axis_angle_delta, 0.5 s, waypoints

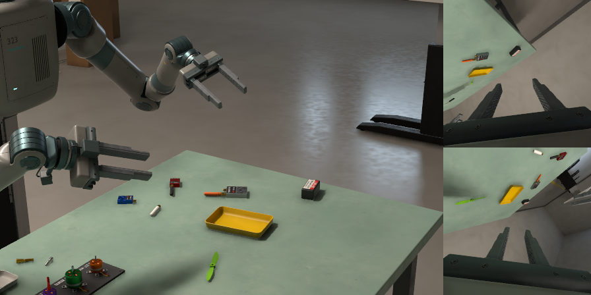R 668 -237 223, 54 78 -33, -51 61 60, 40. L 586 310 219, 87 -34 -35, 45 82 34, 78. Camera 1555 -1459 857, -46 81 -37, 87 49 -1

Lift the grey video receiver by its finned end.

right position: 1.1 1.0 -1.0; rotation: 0.49 0.84 -0.23 37.4
left position: 4.1 -5.1 -3.4; rotation: 0.97 0.03 -0.26 36.9
